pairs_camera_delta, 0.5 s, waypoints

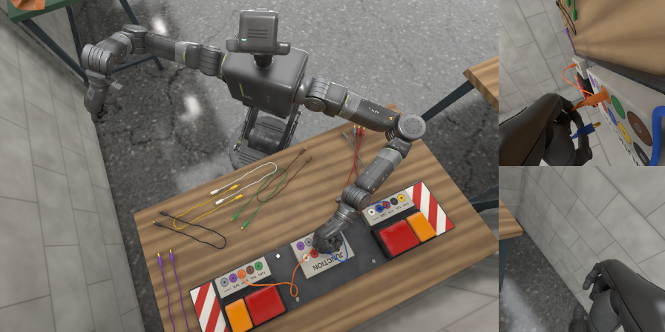R -522 -188 861, 4 31 95, -72 67 -19, 15, tips 17 26 106, 17 68 108, 6 43 74, -10 40 67, -22 39 60. L 273 309 789, 9 99 5, 100 -9 -1, 2, tips 18 -34 107, 19 -57 109, 6 -46 62, -11 -44 55, -22 -42 50. Base. Camera 1781, -4 -31 -95

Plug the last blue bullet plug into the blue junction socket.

R: position x=+0 y=+0 z=+0 rotation rx=-0.1 ry=-0.1 rz=+0.0 grip=-1 thumb thumb_x=+0 thumb_y=+0 thumb_z=+0 index index_x=+0 index_y=+0 index_z=-1 middle middle_x=+0 middle_y=+0 middle_z=-1 ring ring_x=+0 ring_y=+0 ring_z=+0 little little_x=+1 little_y=+0 little_z=-1 | L: position x=-1 y=+2 z=+15 rotation rx=-3.6 ry=-0.1 rz=+0.0 grip=-2 thumb thumb_x=+1 thumb_y=-16 thumb_z=-9 index index_x=+2 index_y=+15 index_z=-9 middle middle_x=+0 middle_y=+0 middle_z=+0 ring ring_x=+0 ring_y=+0 ring_z=+0 little little_x=+1 little_y=+1 little_z=+1 | base forward=+0 left=+0 turn_left=+0.0
